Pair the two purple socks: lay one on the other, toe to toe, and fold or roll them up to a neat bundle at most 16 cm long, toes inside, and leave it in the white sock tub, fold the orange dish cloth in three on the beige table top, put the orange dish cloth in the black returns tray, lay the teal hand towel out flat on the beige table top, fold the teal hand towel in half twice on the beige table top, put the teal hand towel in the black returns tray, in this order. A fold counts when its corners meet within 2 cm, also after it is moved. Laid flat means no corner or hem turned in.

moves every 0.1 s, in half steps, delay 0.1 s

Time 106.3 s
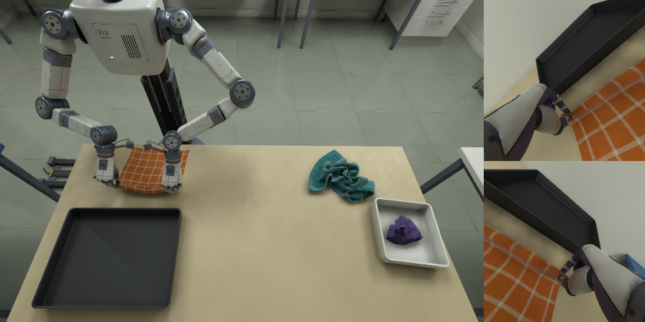C557 R370729377499600491492491401000t516542622i516557624m507545563r490543556l478541551e299688446 L430730373499600491508509599000t517461623i518446625m507455563r490457556l478458551e502657436

R503484552461498503500 L509484556461498503500
R505496551463498502500 L506494555463498502500e521524554
R503508552463498502500 L506506555463498502500e513528550
R504518554463500502500 L504518554463500502500e504534549
R503526556463500502500 L503526558461500503500e498540549
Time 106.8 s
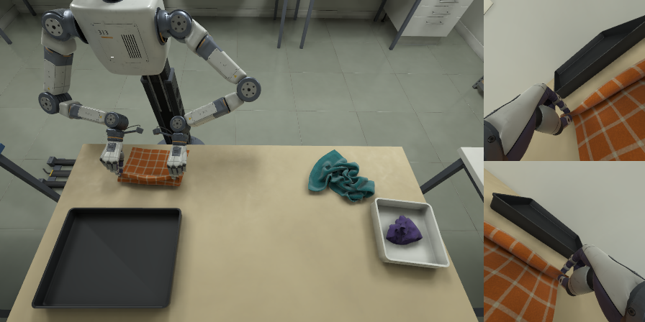C557 R371727390498591458494458410000t516542622i516557624m507545563r490543556l478541551e294692460 L432727386498591458505542591000t517461623i518446625m507455563r490457556l478458551e509663451

R504530554463500502500 L505530556463500502500e492540543
R502530548467500503500 L503530550466500501500e489538536
R502518531479500501500 L500520530479500501500e490524520
L500508511492500501500
hold
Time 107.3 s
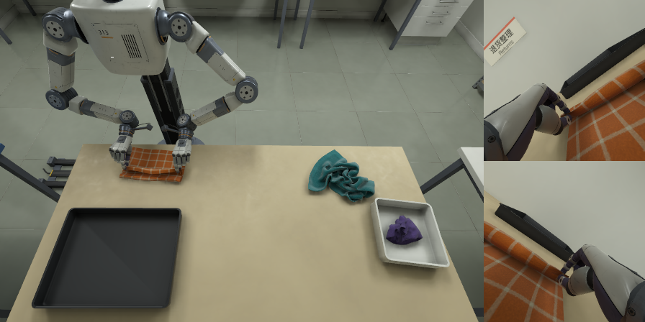C557 R371733400496577436495436424000t516542622i516557624m507545563r490543556l478541551e295696471 L432733396496577436504564577000t516461623i518446625m507455563r490457556l478458551e507672461

hold
hold
hold
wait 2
R503504508500498500500 L501502510
R503506516 L503504520
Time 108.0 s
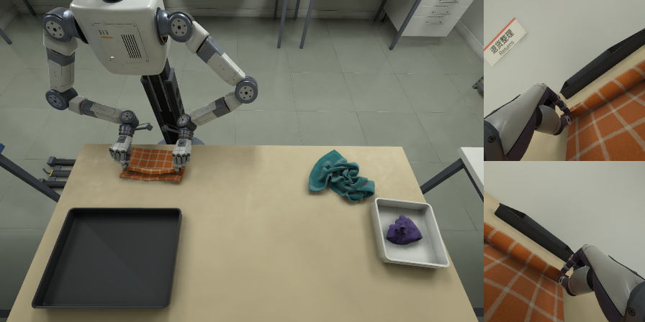C557 R371733400496577436495436423000t516542622i516557624m507545563r490543556l478541551e295696471 L432733396496577436504564577000t516461623i518446625m507455563r490457556l478458551e507672461

R501504515 L502504518
L501502508500498500500
hold
L499500498500500500500
hold
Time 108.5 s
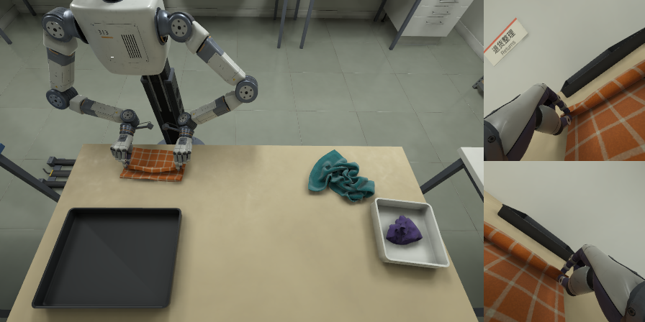C557 R372733402497577436496436423000t516542622i516557624m507545563r490543556l478541551e295696472 L433733399497577436504564577000t516461623i518446625m507455563r490457556l478458551e507673462

hold
hold
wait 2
Lt500490497i500510496m500500503r500500502l500501501
Lt499499499i498501499m500501506r500501503l501502505
Rt501506498i502491497m500500502r500499502l500500501 Lt499504501i498495501m499501510r500502508l500501505
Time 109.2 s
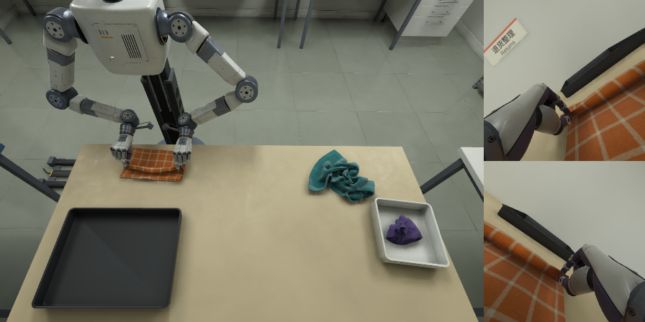C557 R372733402497577436496436423000t516542622i516557624m507545563r490543556l478541551e295696472 L433733399497577436504564577000t516461623i517446625m507455564r490458557l478459551e508673462

Rt500498501i500497500m499500504r500498506l501498505 Lt499505501i498494501r500501505l501501507
Rt499493502i499502501m499498508 Lm500500505
Rt499490502i499506501m499499509l501498506 Lt500505500i499495500m500500502r500500502l501501503
Rt499491502r500500502 Lt500503500i500497500r500500502
Rt500495500m500500502r500500502l500500502 Lr500500502
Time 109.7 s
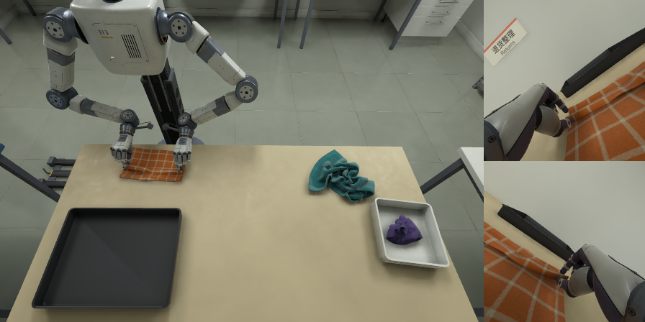C557 R372733402497577436496436423003t515534624i516560625m506543572r490541562l479539558e295696472 L433733399497577436504564577005t515467624i515439625m506456574r490459564l479461559e508673462

Rt500499500m500500501r500500502l500500501 Lr500500502
Rt500498500i499502500r500500502l500500501 Lt500503500i499497500
Rm500500501r500500502
Rr500500502
Li500499500
Rt501497500i500504500 Lt500503500i500497500
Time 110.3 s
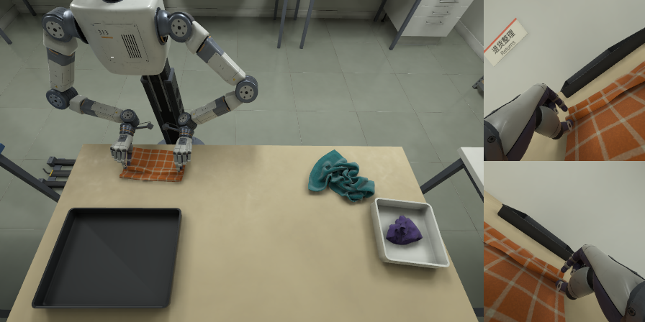C557 R372733402497577436496436423009t515530625i515564625m506543574r490540566l479539560e295696472 L433733399497577436504564577010t515471624i515436625m506456574r490459566l479461560e508673462

hold
Rt500497500i500503500
hold
R499498504t500498500i500502500 L501498504t501502500i500497500
R495484521t500498500 L507484521
R491468541502500499500t500497500i500503500e479492514 L514468540502500499500t500503500i499496500
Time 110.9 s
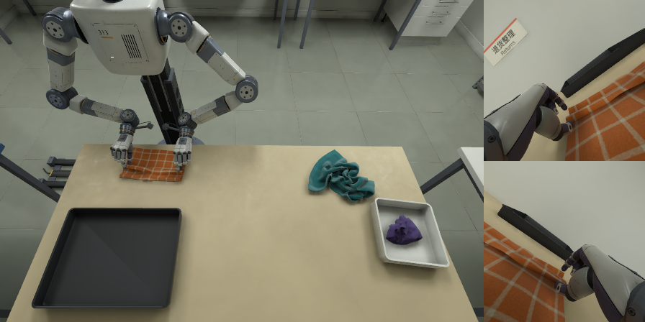C557 R372733403497577436496436423015t515526625i515568625m506543574r490541566l479539560e294696472 L433733400496577436504564577015t515474624i515432625m506456574r490459566l479461560e508673463

R491462554511500500500e478490516 L514462552512500498500i500498500
R496468554523500498500t500498500i499502500e483494517 L510468554523500498500t500503500i500498500
R501478544534500499500e492498513 L504478543532500500500
R506488534538500499500t500498500i500502500e502502506 L499488532537500498500i500498500
R510494528540500499500e510504499 L495494527540500499500
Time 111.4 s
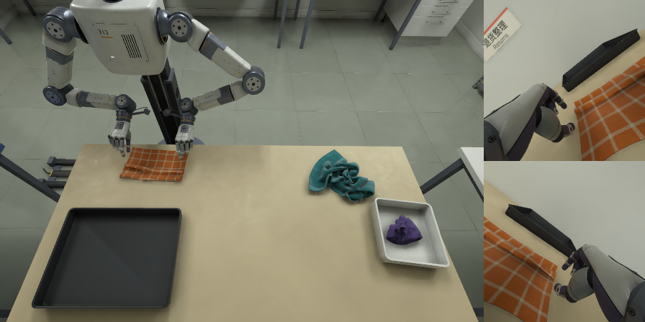C557 R370726416498587451495451413019t515523624i515571625m506543574r490541566l479539560e290695476 L435725413497587451505549587020t515478624i515429626m506456574r490459566l479461560e514665467

R509498526539500497500t500498500e513506495 L494496525540500499500t500501500
R510496524539500497500e516508492 L493496528540500499500
R509496525538500499500i499501500e520510491 L493496528539500497500t500502500i500499500
R509496525540500499500e521510488 L494498525539500497500t500501500
R509498525537500498500i500501500 L493498523537500498500
